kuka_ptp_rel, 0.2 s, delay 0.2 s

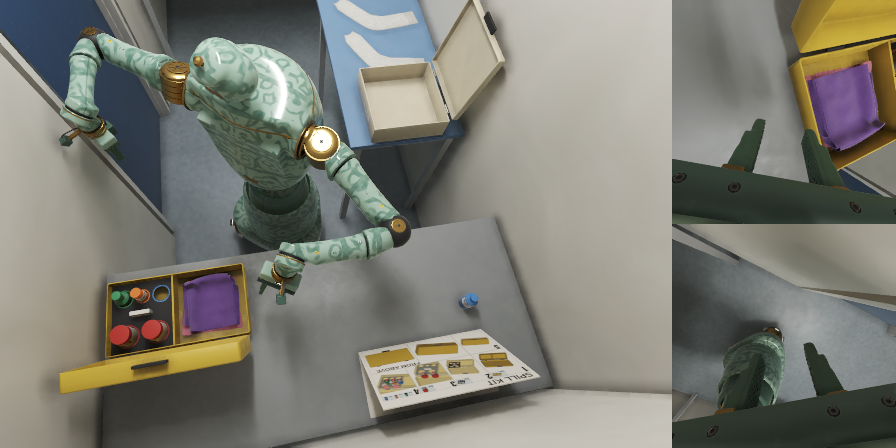R joints 118 97 -99 136 136 -120 96, 321 -395 165, 0 0 -100, -26 -97 0, 46. L joints 88 71 -77 124 100 -85 88, 494 280 144, 38 -17 -91, 12 -97 23, 43. Torso joints 262. Base. Camera 654 485 1304, -36 -10 -93, -44 90 7

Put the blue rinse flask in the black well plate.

R: PTP_REL {A1 -0.01, A2 -0.04, A3 -0.02, A4 -0.05, A5 -0.02, A6 0.03, A7 -0.02}
L: PTP_REL {A1 -1.03, A2 8.08, A3 0.67, A4 -0.28, A5 3.60, A6 -0.06, A7 -2.39}
L: GRIP(46.3)
